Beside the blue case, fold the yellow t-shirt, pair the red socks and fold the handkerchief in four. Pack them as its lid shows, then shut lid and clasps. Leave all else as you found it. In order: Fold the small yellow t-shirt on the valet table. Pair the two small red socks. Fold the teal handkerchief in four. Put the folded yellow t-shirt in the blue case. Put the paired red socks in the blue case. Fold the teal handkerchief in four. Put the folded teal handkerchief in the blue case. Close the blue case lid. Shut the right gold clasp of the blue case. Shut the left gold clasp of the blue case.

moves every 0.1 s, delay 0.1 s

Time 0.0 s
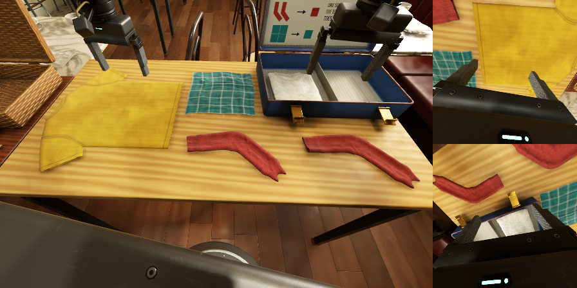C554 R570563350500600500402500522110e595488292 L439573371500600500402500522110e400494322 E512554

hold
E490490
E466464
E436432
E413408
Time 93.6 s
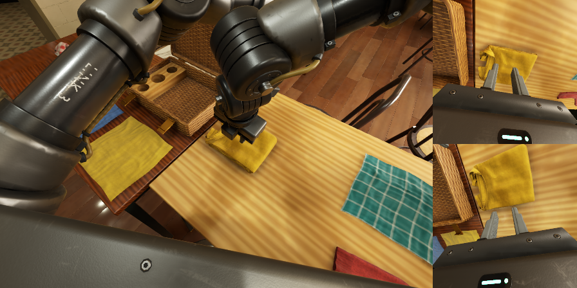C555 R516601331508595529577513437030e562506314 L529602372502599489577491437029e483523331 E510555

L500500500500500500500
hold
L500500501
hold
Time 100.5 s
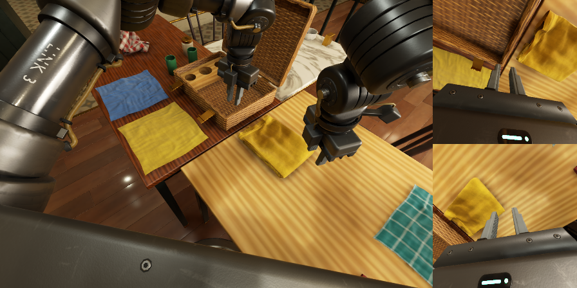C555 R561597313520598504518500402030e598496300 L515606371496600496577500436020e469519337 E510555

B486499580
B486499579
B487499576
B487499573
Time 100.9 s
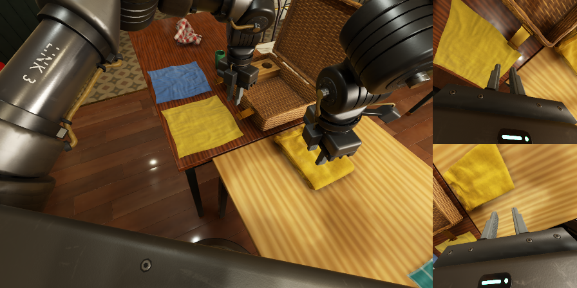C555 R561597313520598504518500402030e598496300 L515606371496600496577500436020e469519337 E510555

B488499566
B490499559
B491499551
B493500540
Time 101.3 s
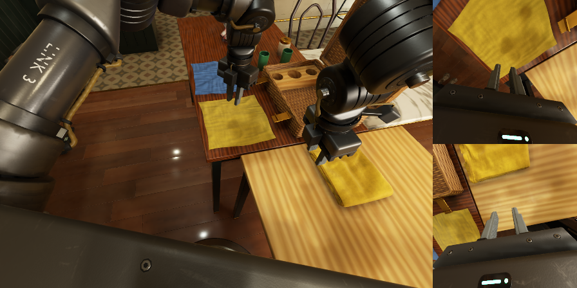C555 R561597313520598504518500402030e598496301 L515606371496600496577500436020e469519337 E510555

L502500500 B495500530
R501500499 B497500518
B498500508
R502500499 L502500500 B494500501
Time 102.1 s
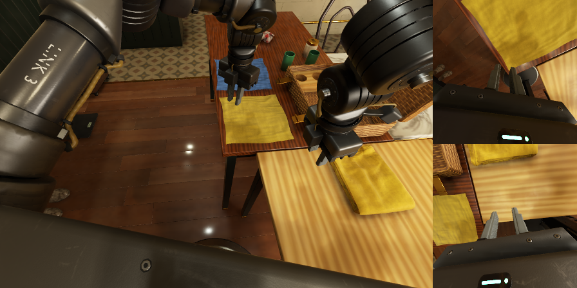C555 R561598312520598503518500402030e598496299 L515606370496600495577500436020e469519335 E510555

B448500500
B441500500
B435500500
B433500500
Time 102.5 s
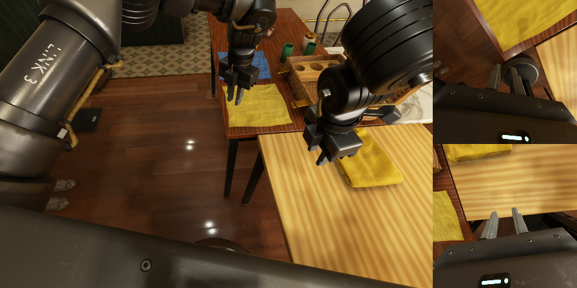C555 R562598313520598504518500402030e598496299 L515606370496600496577500436020e469519336 E510555

B431500500
B430500500
B431500500
B435500500
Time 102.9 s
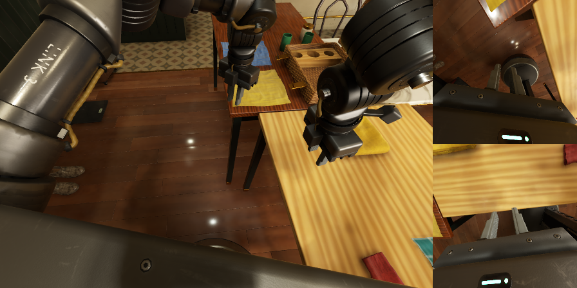C555 R562597313520598504518500402030e599496300 L515606371496600496577500436020e470519337 E510555

B440500500
B446500500
B452500500
B461500500
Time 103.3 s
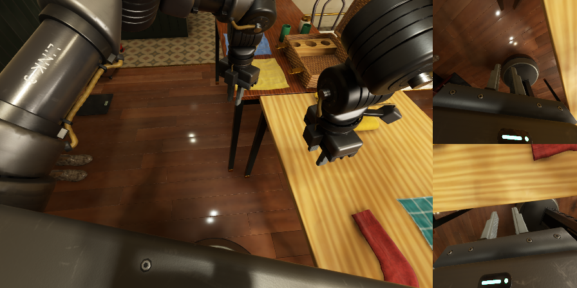C555 R562597313520598504518500402030e599496301 L515606371496600496577501436020e470519337 E510555

B472500500
B481500500
hold
B498500497
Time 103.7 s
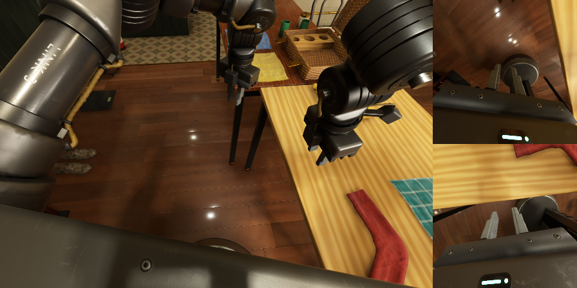C555 R562597313520598504518500402030e599496301 L515605371496600496577501436020e470519338 E510555

B500500491
B499500482
B498500473
B497500465
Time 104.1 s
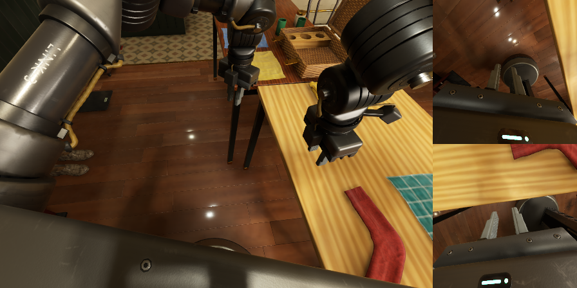C555 R562597313520598504518500402030e599496300 L515606371496600496577500436020e470519336 E510555

L502499499 B497500458
R501500500 B496500452
R501500500500501500500 B496500445
B495500438
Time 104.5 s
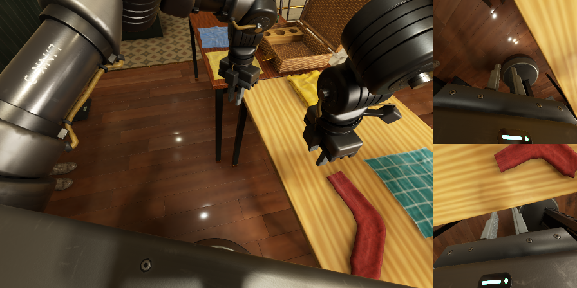C555 R562597313520598504518500402030e599496300 L516606371496600496577500436020e470519336 E510555

B495500433
L501500499 B494500429
R500500499 B494500424
B494500421
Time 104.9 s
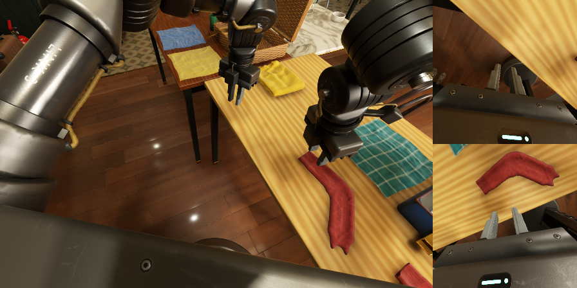C555 R562597313520598504517500402030e599496300 L516606371496600496577500436020e470519336 E510555

B494500418
B493500416
B493500413
B493500412
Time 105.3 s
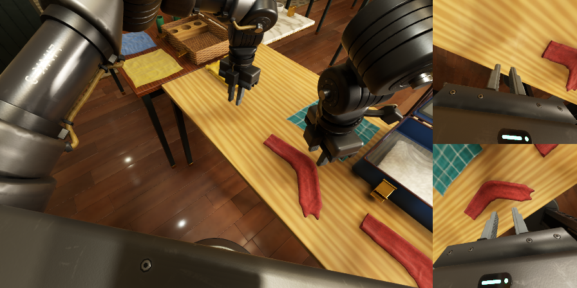C555 R562597313520598504517500402030e599496300 L516606371496600496577500436020e470519336 E510555

L501499499 B493500414
B493500416
B493500416
B494500420
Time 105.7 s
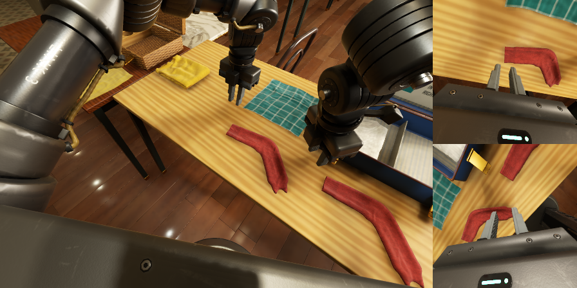C555 R562597313520598504517500402030e599496300 L516606371496600496577500436020e470519336 E510555

L499500500 B494500421
B494500426
B494500431
B495500437
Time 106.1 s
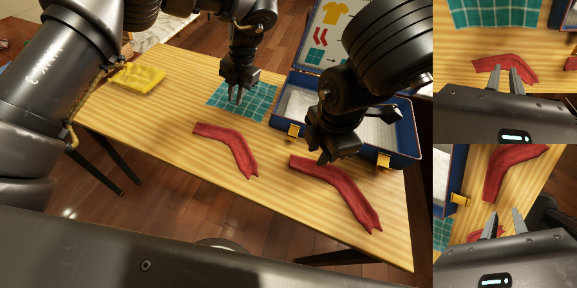C555 R562597313520598504517500402030e599496300 L516606371496600496577500436020e470519336 E510555

B496500444
B496500450
L499500501 B496500458
B497500465
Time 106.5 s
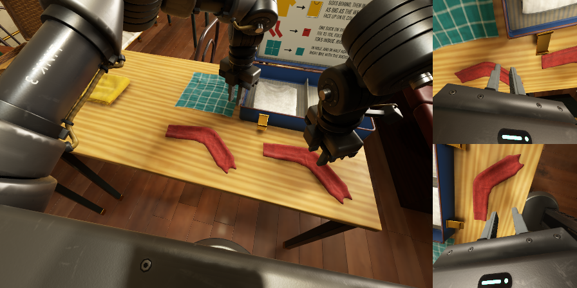C555 R562597313520598504517500402030e599496300 L516606371496600496577501436020e470519336 E510555

R498499500 B498500472
L498500500 B498500480
R499500501 B498500489
R499500501
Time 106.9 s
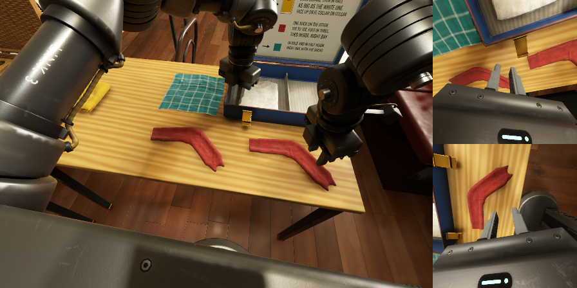C555 R561597313520598504517500402030e598496300 L515606371496600496577501436020e470519337 E510555

hold
hold
R500500500500499500500
hold
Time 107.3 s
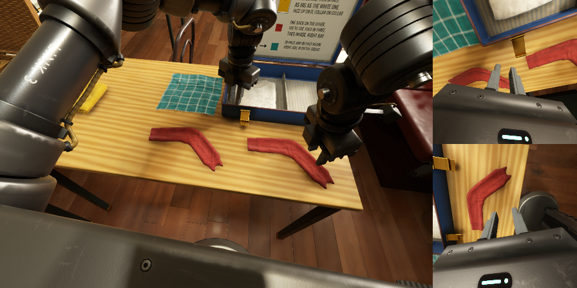C555 R562597313520598504517500402030e599496300 L515606371496600496577500436020e470519337 E510555

R500500500500500500500
hold
hold
hold
E491497
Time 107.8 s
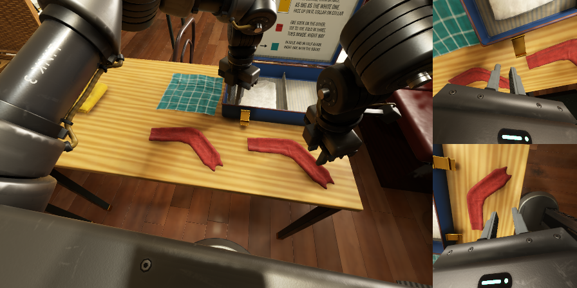C555 R562597313520598504518500402030e598496300 L515606371496600496577500436020e470519337 E510555

E473492
E459487
E460488
hold
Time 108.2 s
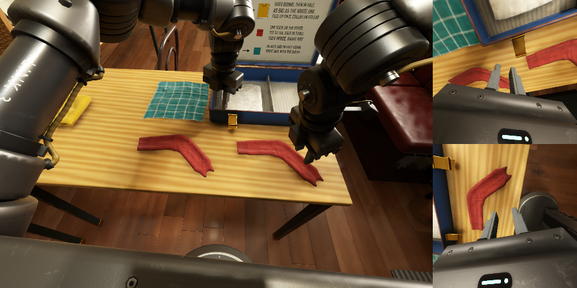C553 R553598319520598506528500404030e591497310 L501606371496600496583500444020e459519332 E504553

hold
hold
hold
hold
hold
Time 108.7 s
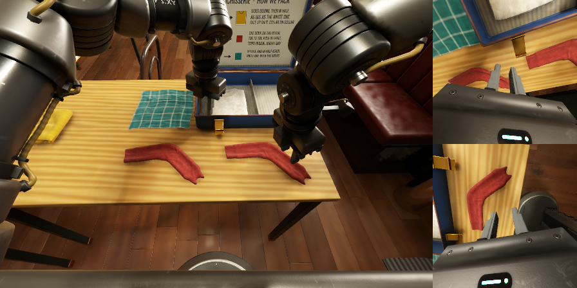C552 R547598322519598507535500406030e586497316 L492606371497600495587500450020e453520329 E500552

hold
R503502501500504501500 L504500497500492500500
R505504502500509503500 L508501494500485500503
R507505503500511504500 L511501493500481500500
R508505504500511504500 L511501493500481500504
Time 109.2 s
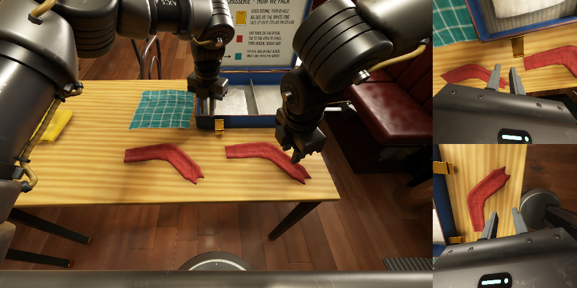C552 R549599322517598506527501404030e588498316 L494607369498600495593500462020e453521329 E500552

R507505503501511503500 L510501494500481500500e502501500
R506505503501511503500 L509501493500481500500e503499499
R506504503500511503500 L510501493500482500500e503500499
R507504503500511503500 L510501493500482500503
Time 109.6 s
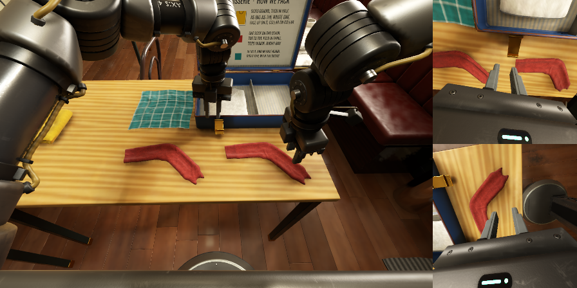C552 R552601324513599504511503401030e595501316 L498607366499600495599500489024e454521330 E500552

R507505503500511503500 L511501493500481500500
R507505503500510503500 L510501493500481500500e502499499
R506505504500510504500 L510501493500482500500e503499499
R506504504501511504503 L510501494500481500500e502502500
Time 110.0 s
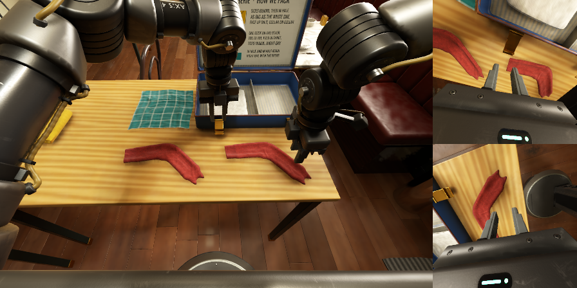C552 R555603325508600502494502400030e602505315 L503608363501600495598500519027e455522329 E500552

R507504503501511503500 L510501493500481500500e501504501
R507505503500511503500 L509501493500481500503e502502500
R506505503500511503500 L510501493500482500500e502500499
R507505503500511503500 L510501494500482500505e503500499
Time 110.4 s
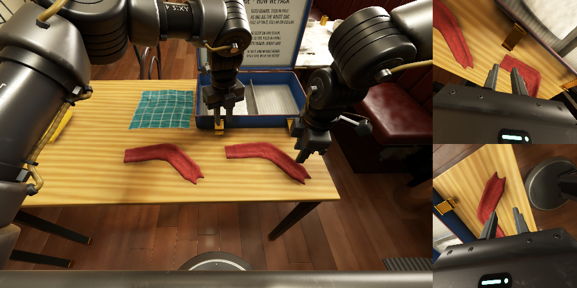C552 R557605327504600501480502402033e607507314 L507608361502600495591500542027e456523330 E500552

R507504504501510503500 L510500494500482500500e503502500
R507505504500511504500 L510501493500481500500e502503500
R506504504500511504500 L510501493500481500500e503501499
R506504504500511503500 L510501494500482500500e504498498
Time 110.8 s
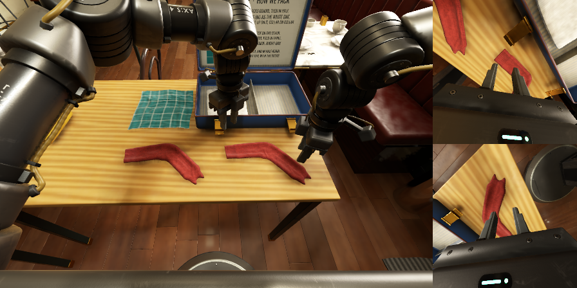C552 R560607328500600501464501407033e613511312 L511609358503600496576500564032e457524329 E500552

R506504503501510503500 L510501494500482500500e504500499
R506506503501510503500 L510502494500481500503
R506510503500510502500 L509508495500481500500
R505514503500510501500 L507513496500482500500
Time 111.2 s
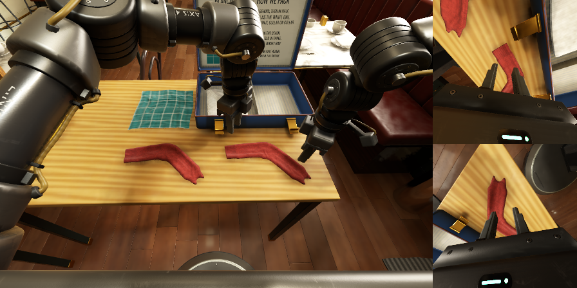C552 R563610330496600503451500413033e618514310 L515609356504600497556500583032e459524329 E500552

R503516503500509500500 L505517497500481500500
R503517502500509500500 L506517497500481499500
R503517502500509500500 L506517497500481499500
R504516502500509500500 L506516497500482500500e504511501
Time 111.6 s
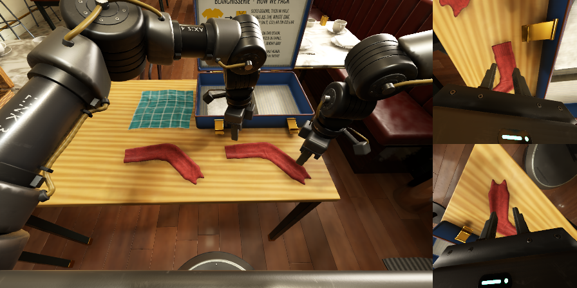C552 R564616331496600503440500420033e619519311 L518616354505600498532500595035e460531330 E500552

R504516502500509500500e499509504 L506517497500481500500e507506499
R504517502500509500500 L506517498500481500500
R504517502500509500500 L506516498500481500500
R503515503501509500500 L505515498500483500500
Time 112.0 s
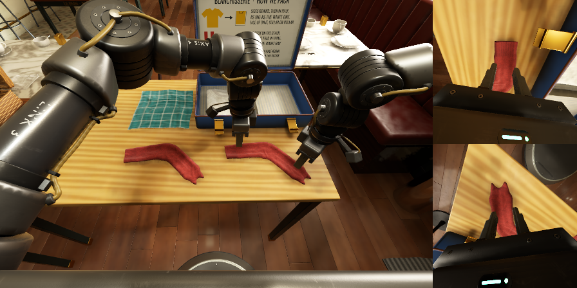C552 R566623332496600503430500429033e619523313 L520623354505600500505500600035e462535331 E500552

R502510502 L504510498500489500500
R501503500500502500500
R500500499
hold
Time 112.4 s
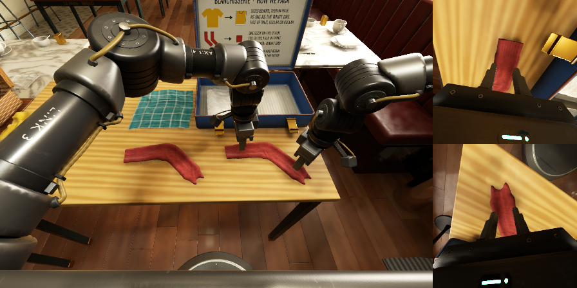C552 R567627332496600504425500434033e620527314 L522627353505600500492500600035e464539331 E500552

R499501500 L499501500
R500506500 L499507501
R500512500 L499513501
R501515500 L500515500
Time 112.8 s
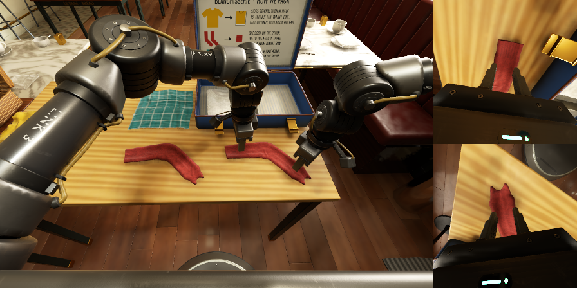C552 R567628332496600504425500434033e620528314 L521628353505600500492500600035e464540331 E500552

R501516500 L500516500
R501515500e504519502 L499516500
R500514500e503518502 L499514501501500500500
R500509500e502512501 L500509501
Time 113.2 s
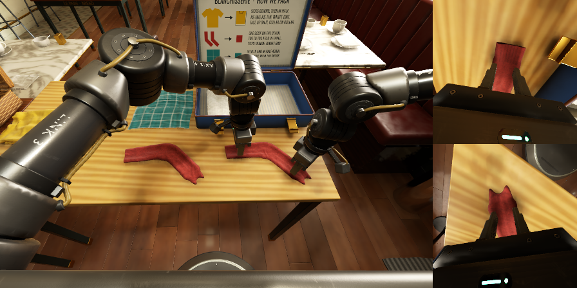C552 R567635332496600504425500434033e620534316 L521635353505600500492500600035e464544331 E500552

L500503500
hold
hold
R500500500 L500500500
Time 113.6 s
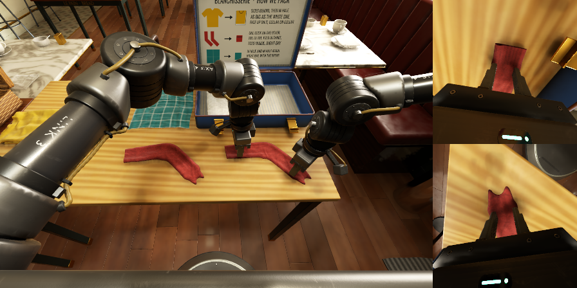C552 R567636332496600504425500434033e620536316 L521636353505600501493500600035e464546331 E500552

R500501500 L500501500
R500503500 L500502500
R500503500 L500503500
R500503500 L500503500
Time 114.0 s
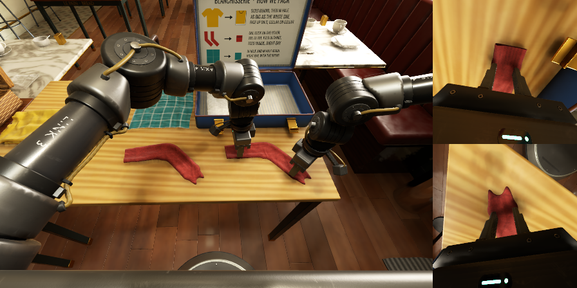C552 R567637332496600504425500434033e620537316 L521637353505600501492500600035e464546331 E500552

L500503500500500500497
R500502499 L500503500500500500496
R499503499 L500503499500500500509
R499503500 L500503499
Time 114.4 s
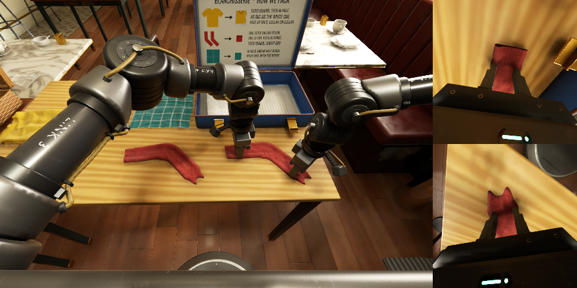C552 R567638332496600504425500434033e620537316 L521638353505600501492500600035e464547331 E500552

R500503500 L500503500
R500503500 L500504500
hold
L500503500
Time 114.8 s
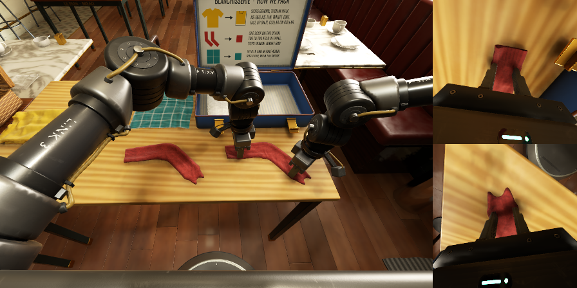C552 R567639333496600504425500434033e620538317 L521639354505600501492499600034e465548332 E500552

hold
R500502500500500500496 L500503500500500500496
hold
R500503500
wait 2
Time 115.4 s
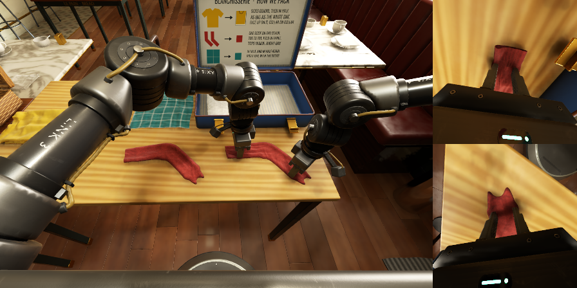C552 R567639333497600504425500434033e620538317 L521639353505600501493500600030e465547332 E500552

hold
R500502500500500500496 L500503501500500500495
hold
hold
